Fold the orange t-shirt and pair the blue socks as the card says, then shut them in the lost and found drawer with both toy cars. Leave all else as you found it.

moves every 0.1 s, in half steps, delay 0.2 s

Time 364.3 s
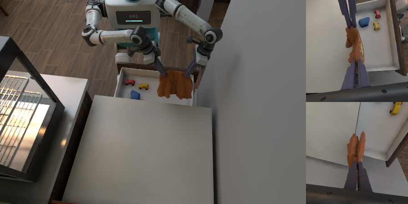C561 R516723416548587488507510599005e420693452 L545723413470595492507510599006e515657474

R507526550 L507526550502502500500e494480523
R507526550502500498500 L507526550e494482521
R507528550 L507526548504502499500e495484517
R507528548504502501500 L507526548e493488513
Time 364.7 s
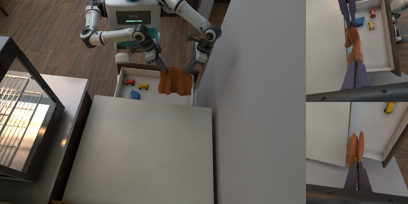C561 R517728425547587488508510599005e417696451 L547728423470595494508509599006e515652480

R507528548 L505528548e497488516
R507528550 L505528548502500500500e499488516
R505528548502500500500 L507530548504502499500e498492510
R506530546e502524498 L508530546
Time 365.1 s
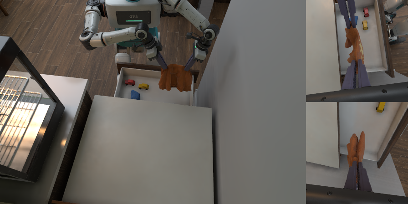C561 R519734436548587489509508599005e416699451 L548734433470595495509508599006e513648483

R505532548504500499500e504522499 L506530546
R505530550e500514500 L505530548502500500500
R505530548502502500500e504514501 L506530546504502501500e500500502
R506532546504502501500 L506530546504502499500e502494498
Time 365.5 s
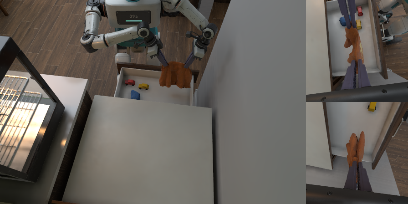C561 R520741447548587490509506599005e416703451 L550741444471596497510506599006e513647486

R506534546 L506534544
R504536543 L504538543
R504536542502500500500 L504536542502502500500
R505536540 L503536539
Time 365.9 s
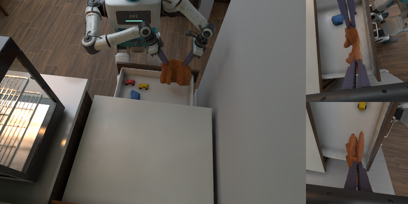C561 R521748457548587491510504599005e417706451 L551748454471596499510504599006e513646486

R502530531 L503530529
R500522520 L503520519
R500512510 L500510508
L500504502
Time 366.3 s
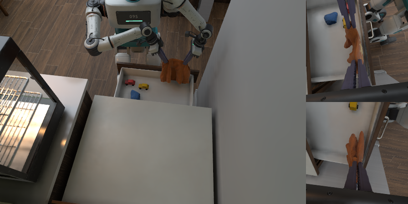C561 R522756465548588492510504599005e419710451 L552756462470596500511504599006e516647485

hold
hold
hold
hold
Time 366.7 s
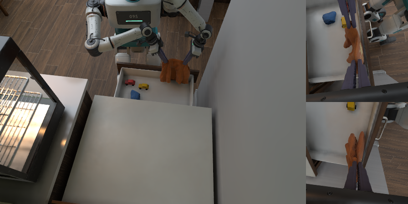C561 R522757466547588492510504599005e419710451 L552757463471596500511504599006e516647485

hold
hold
hold
hold
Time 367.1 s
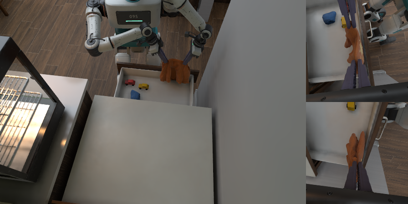C561 R522757466547588492510504599005e419710451 L552757463471596500511503599006e516647485

hold
hold
hold
hold
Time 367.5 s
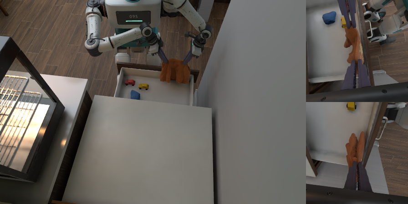C561 R522757466547588492510504599005e419710451 L552757463471596500511503599006e516647485

hold
hold
R499508494500502498500 L501508496
R500518488498502500500 L500516490
R499526482 L499526482
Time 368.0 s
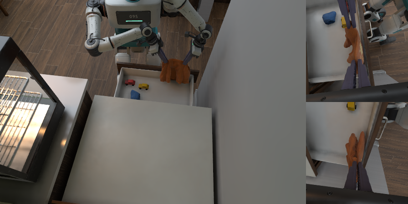C561 R522757466547588492510504599005e419710451 L552757463471596500511503599006e516647485

R500530480498500500500 L500530478498500500500
R501532476 L501532476
R501532476498500500500 L499530475498500500500
R499530475 L499530475496498499500
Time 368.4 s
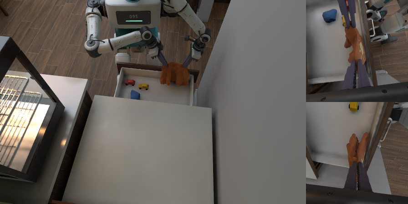C561 R522762462548587490511505599005e418713451 L552762459471596500511504599006e518649481

R499530473496502499500 L499530475496500499500
R499530473 L501530474496500499500
R499530471496500501500 L499530471496500499500
R499530471496500501500 L499530471496500499500
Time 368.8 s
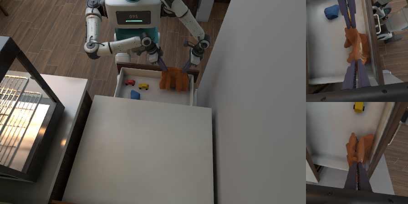C561 R522769457548587489511506599005e416717451 L551769454471596498511506599006e520653477

R499528473496500499500 L499528471496500499500e515514487
R499528471496500499500 L499528471494500497500
R499528471 L499528471
R499528471496500501500 L499528471496500499500e498526479
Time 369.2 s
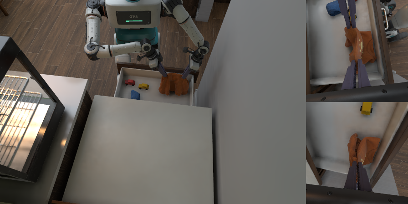C561 R522775451548587486511509599005e415720452 L551775448471596495511508599006e523657473

R499528471 L499528471496500499500e490534476
R499528471496500499500 L499528471496500499500e492530480
R497528471496502499500 L499528471496500499500
R497528471496500501500 L499528471494498499500
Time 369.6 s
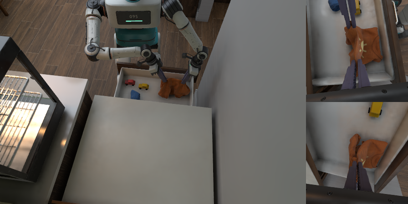C561 R522781445547587484511512599005e415722452 L551781442472596492511511599006e523663469

R500528469494500501500 L499528471494498499500e497526483
R499528471494500501500 L499528471494500499500e489534482
R499528471494500499500 L500528469494500499500e495532485
R499528471494500501500 L500528469494500499500e503528486
